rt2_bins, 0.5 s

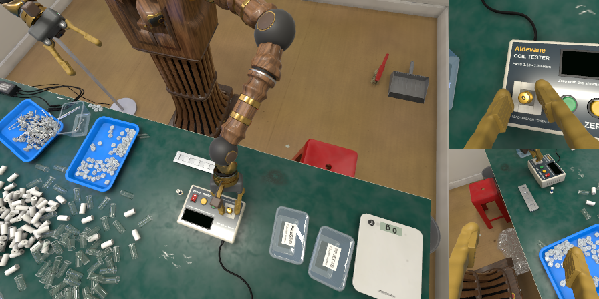R 399 -41 317, 22 74 -64, 82 -49 -28, 100. L 640 464 85, 51 19 -84, 34 -94 0, 28. Camera 710 538 757, -34 -20 -92, -33 94 -9

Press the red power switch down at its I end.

0 128 128 128 128 128 128 0 128 127 142 128 128 128 178
